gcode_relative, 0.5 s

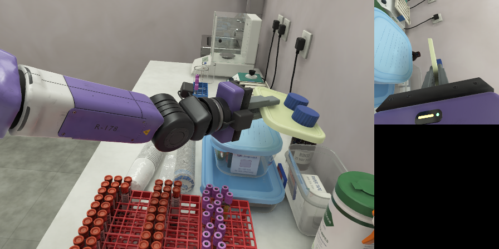R 844 -14 261, 80 60 -8, 9 1 100, 10. Camera 682 -600 510, -2 88 -47, 100 6 6

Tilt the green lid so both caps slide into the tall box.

G91 G1 X23.9 Y3.3 Z-26.8 A0.1 B16.5 C-0.3 S0.0
